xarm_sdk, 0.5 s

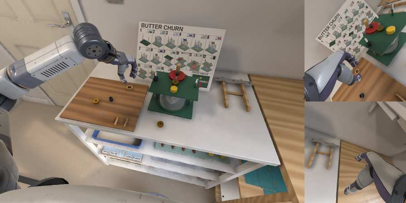R 530 -412 232, 0 0 -100, 89 -46 0, 96, tips 15 -13 123, 24 106 124, 6 106 125, -10 40 66, -21 39 60. L 535 205 156, 0 0 -100, -92 40 0, 31, tips 15 -24 124, 24 -70 125, 6 -70 126, -10 -40 66, -21 -40 59. Base. Head 12 51. Camera 125 16 532, 62 13 -77, 21 -98 0
right.set_servo_cartesian([529.5, -412.0, 232.0, 179.8, 0.0, 62.9])
right.set_gripper_position(850)
right.move_thumb(15.3, -12.8, 122.7)
right.move_index(23.9, 105.9, 124.1)
right.move_middle(6.2, 106.0, 125.2)
right.move_ring(-9.8, 40.1, 65.9)
right.move_little(-21.5, 39.1, 59.7)
left.set_servo_cartesian([534.9, 205.1, 156.1, 180.0, 0.2, -113.7])
left.set_gripper_position(277)
left.move_thumb(14.8, -23.5, 124.4)
left.move_index(23.8, -69.8, 125.3)
left.move_middle(6.5, -69.7, 125.7)
left.move_ring(-9.8, -40.5, 66.1)
left.move_little(-20.9, -39.5, 59.4)
base.move(0.0, 0.0, 0.0)
head.move(11.9, 50.6)

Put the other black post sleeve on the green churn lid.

right.set_servo_cartesian([529.5, -412.2, 231.8, 179.8, 0.0, 62.9])
right.move_thumb(15.4, -11.9, 122.8)
right.move_index(23.8, 105.3, 124.4)
right.move_middle(6.2, 105.8, 125.0)
right.move_ring(-9.8, 40.2, 65.2)
right.move_little(-21.3, 39.1, 59.8)
left.set_servo_cartesian([512.0, 296.1, 69.9, 179.9, 0.2, -113.7])
left.move_thumb(14.7, -24.3, 124.4)
left.move_index(23.8, -69.9, 125.3)
left.move_middle(6.4, -69.8, 125.7)
left.move_little(-20.6, -39.5, 59.5)
base.move(0.0, -0.1, 0.0)
